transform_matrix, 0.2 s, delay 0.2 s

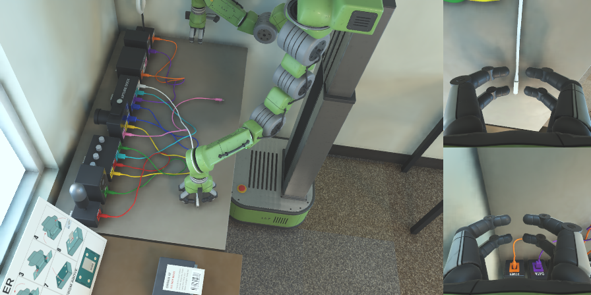R 444 -261 75, 0 0 -100, 0 100 0, 17, tips 18 -17 131, 18 17 130, -18 17 131, -18 -16 131. L 332 476 10, 0 -1 -100, -97 -24 0, 23, tips 19 20 130, 18 -20 131, -18 -20 131, -18 20 131. Base. Camera 272 1160 1337, 0 -57 -82, -99 -11 8
right matrix: -1.000 0.003 0.002 0.444 0.003 1.000 0.000 -0.261 -0.002 0.000 -1.000 0.075; gripper: 0.017; thumb: 0.018 -0.017 0.131; index: 0.018 0.017 0.130; middle: -0.018 0.017 0.131; ring: -0.018 -0.016 0.131
left matrix: 0.244 -0.970 0.003 0.332 -0.970 -0.244 -0.008 0.476 0.009 -0.001 -1.000 0.010; gripper: 0.023; thumb: 0.019 0.020 0.130; index: 0.018 -0.020 0.131; middle: -0.018 -0.020 0.131; ring: -0.018 0.020 0.131
base: 0.000 0.000 0.000

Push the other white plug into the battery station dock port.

right matrix: -1.000 0.003 0.001 0.444 0.003 1.000 0.002 -0.261 -0.001 0.002 -1.000 0.075; gripper: 0.018; thumb: 0.018 -0.016 0.131; middle: -0.018 0.016 0.131; ring: -0.018 -0.017 0.130
left matrix: 0.244 -0.970 0.003 0.315 -0.970 -0.244 -0.008 0.472 0.008 -0.001 -1.000 0.008; gripper: 0.024; thumb: 0.019 0.020 0.131
